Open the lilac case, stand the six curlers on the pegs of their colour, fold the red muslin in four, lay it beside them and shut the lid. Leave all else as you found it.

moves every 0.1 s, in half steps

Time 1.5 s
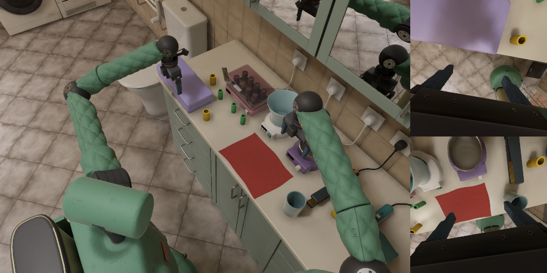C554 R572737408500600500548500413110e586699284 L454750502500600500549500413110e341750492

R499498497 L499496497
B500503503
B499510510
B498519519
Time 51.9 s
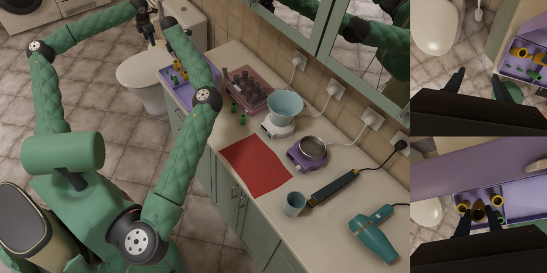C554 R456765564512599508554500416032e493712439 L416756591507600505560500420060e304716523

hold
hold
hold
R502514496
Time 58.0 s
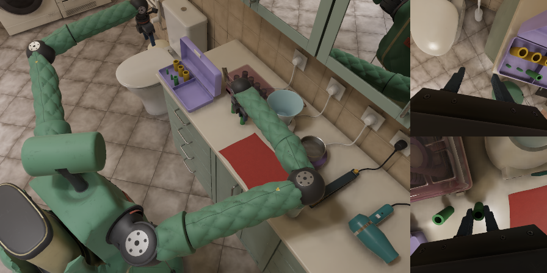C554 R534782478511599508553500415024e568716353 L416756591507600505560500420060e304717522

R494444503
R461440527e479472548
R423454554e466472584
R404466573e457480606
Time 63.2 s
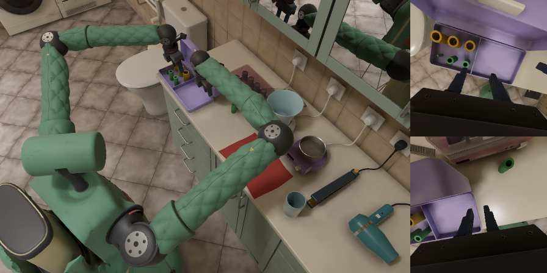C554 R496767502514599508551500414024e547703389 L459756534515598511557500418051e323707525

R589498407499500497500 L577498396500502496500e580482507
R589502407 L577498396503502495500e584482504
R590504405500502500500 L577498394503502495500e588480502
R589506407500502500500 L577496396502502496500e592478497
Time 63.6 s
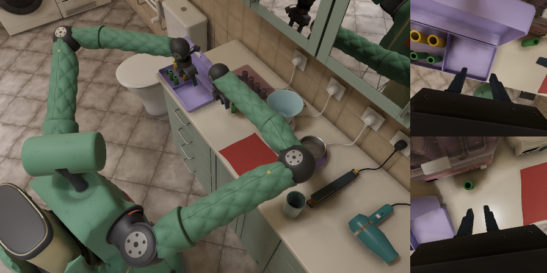C554 R516768482515599509551500414024e560704366 L476756511518598512556500417051e340701525

R589508407 L577496396502502496500e599480494
R589510407 L580496402503502495500e602482491
R590510405501502498500 L595496424503504495500e613486488
R589510407 L610496457503504495500e617496486
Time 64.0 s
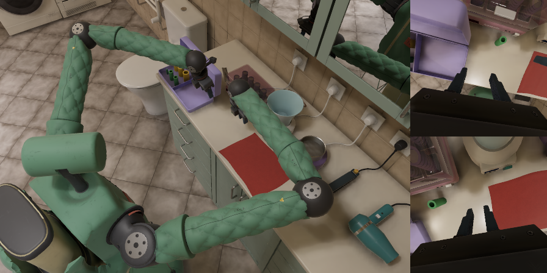C554 R535771463515598510550501414024e568708341 L496756493521597514555500416051e361695523

R589510407 L614498503503502495500e610510486
R589508407498502499500 L613504538501502494500e599522490
R585506410499502497500 L596534536501502494500e585534494
R580506414 L576564518504502493500
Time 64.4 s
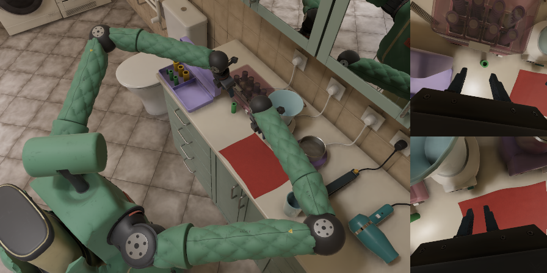C554 R555773443516598510550500413024e572714317 L519761498524596515554499416051e381697520

R566506429 L549568497
R545504449 L525554488503502495500
R520500475 L504530493
hold
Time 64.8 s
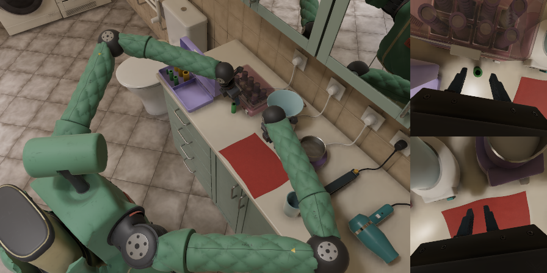C554 R563775434516598510550500413024e572719303 L525771496527595516553500415051e388703520

hold
L498498499
hold
hold
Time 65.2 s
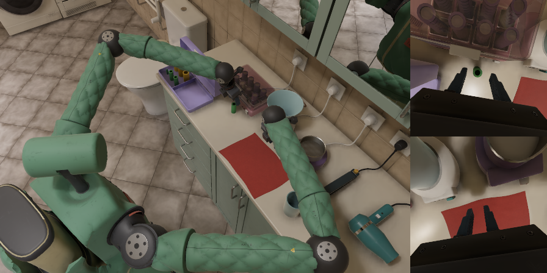C554 R563775433516598509549500413024e572719303 L525771496527595516553500415051e388703520

R496496503 L496498503
R494496503 L494498503
R494496503
hold
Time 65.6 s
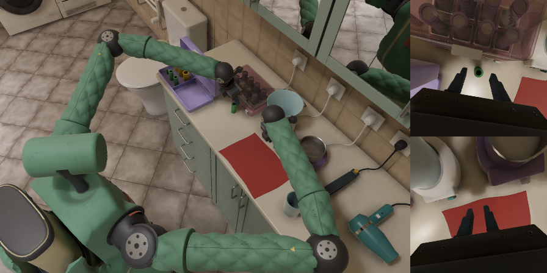C554 R563775434517598509549500413024e572719304 L524771497527595516553500415051e388703520

hold
L500512500e517508498
L501526498502498501500
L501536498
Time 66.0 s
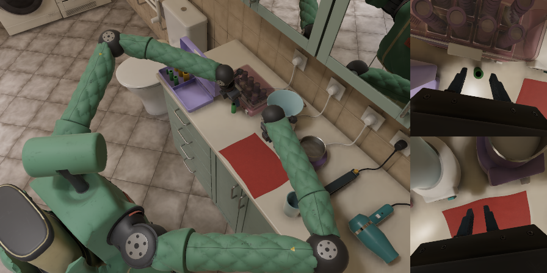C554 R563775434517598509549500413024e572719304 L525775497526595517553500415051e389703520

L501540498500500500500
L497536501
L496526500500500500462
L496514500
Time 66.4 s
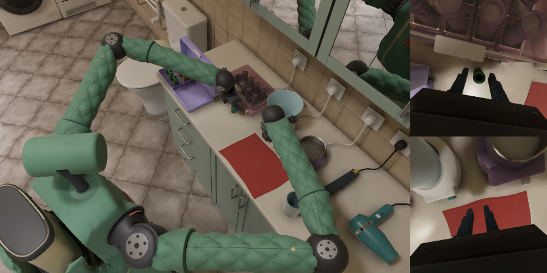C554 R563775434517598509549500413024e572719304 L525783497526595517553500415035e390708521

hold
L498496499
L498492499
L498468499
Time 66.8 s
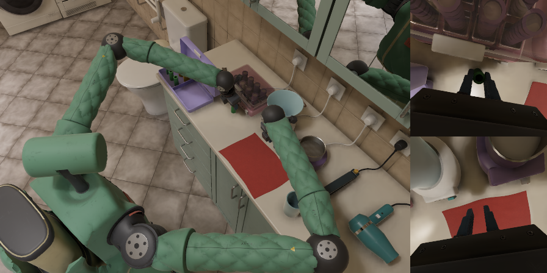C554 R563775434516598509549500413024e572719304 L525782497526595517553501415024e390708521

L495440502e502480492
L485406510e486466492
L474386518e473464495
L463376526e466462495
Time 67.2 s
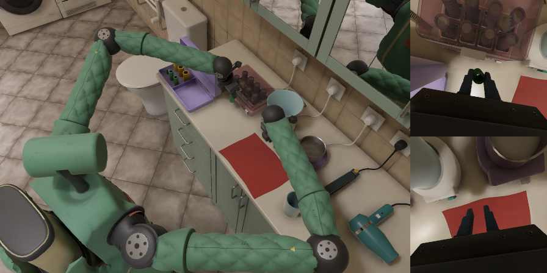C554 R563774434517598509549500413024e572719304 L522762499526595517553500415024e385700520

L459378530e463464496
L457384534e463468496
L451392537e460476499
L435410549e445486505
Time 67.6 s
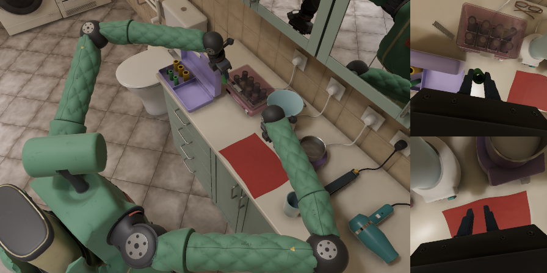C554 R563775434516598509549500413024e572719304 L512738507526595517553500415024e374691519

L420430564e431496510
L407460572e421512516
L399482577e415524518
L397494581e414530517
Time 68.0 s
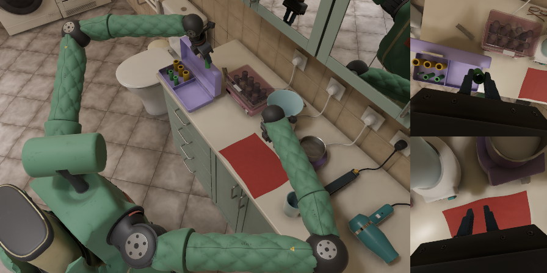C554 R563775434517598509549500413024e572719304 L492731523526595517553500415024e354692522

L402498577e417532514
L399498577e419532511
L399498577e419532507
L399498577e423534504
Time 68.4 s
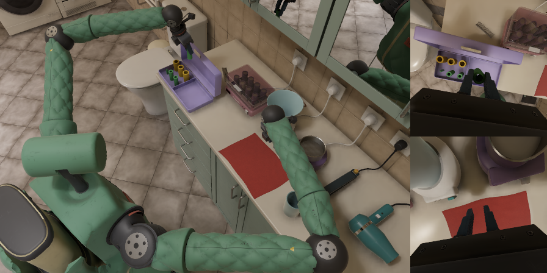C554 R563775434517598509549500413024e572719304 L470731540526595517553500415024e333698523

L399502577e428536502
L402518577e429540501
L407538571e436548502
L422564560e444550502
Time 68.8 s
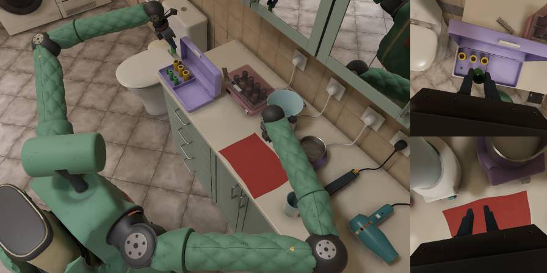C554 R563774434517598509549500413024e572719304 L450737556526595517553500415024e315707523

L434588551e453552502
L445604543500500500500e460556503
L454604534e469552504
L466584525e480540503
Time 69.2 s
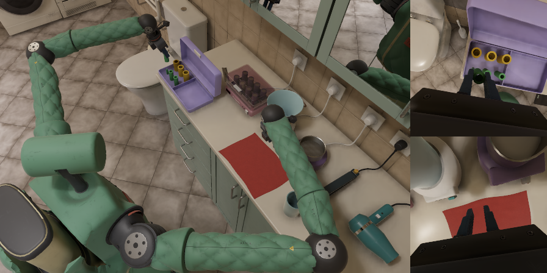C554 R563774435517598509549500413024e572719304 L439759565526595516553500415024e303718523

L475556516e492526502
L487528507
hold
hold
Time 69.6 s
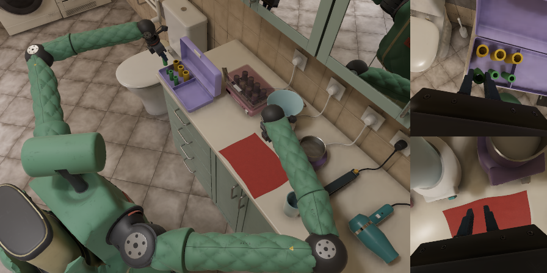C554 R563774434517598509549500413024e572719304 L436765567526595517553500415024e301721522

hold
L499496497
hold
hold
L500496496
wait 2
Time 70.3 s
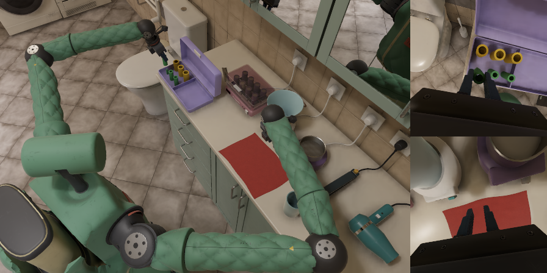C554 R563774434517598509549500413024e572719304 L436765567526595517553500415024e300721522

hold
L501514498
L504530497
L503538499
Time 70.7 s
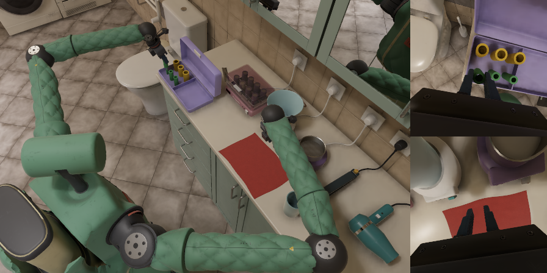C554 R563774434517598509549500413024e572719304 L437770567526595517553500415024e301723523

L503536499
L501538498
L499536497
L499532497e511506506
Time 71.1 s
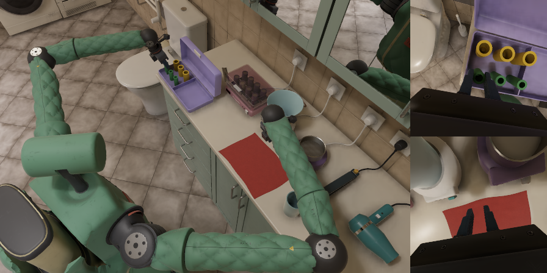C554 R563774434517598509549500413024e572719304 L437778567526595517553500415024e301726523

L499528497500502500510
L499516497500502500506
hold
hold
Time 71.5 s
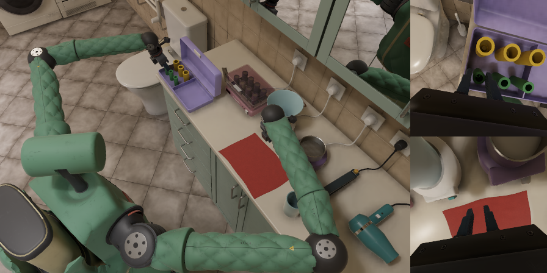C554 R563774434517598509549500413024e572719304 L437782567526595516552500415030e301726523

L499490497
L499468497
L504446493
L519444465
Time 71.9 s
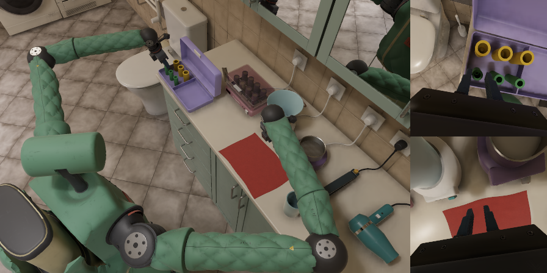C554 R563774434517598509549500413024e572719304 L438775566526595516553500415030e301725523

L537456431500500500494e533474506
L550474407e543474509
L557490394501500498500e548482512
L560498389e556482514
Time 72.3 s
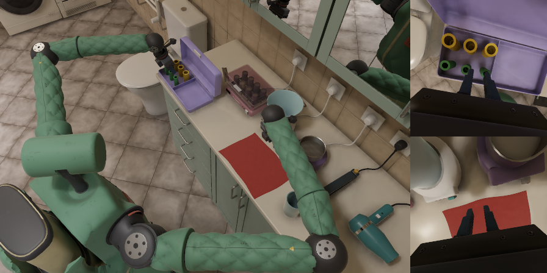C554 R563774434517598509549500413024e572719304 L449771546527595517553500415024e307720524

L560500389501502498500e563478514
L561500387e569480515
L559500391501502498500e575480513
L561498392e580476511
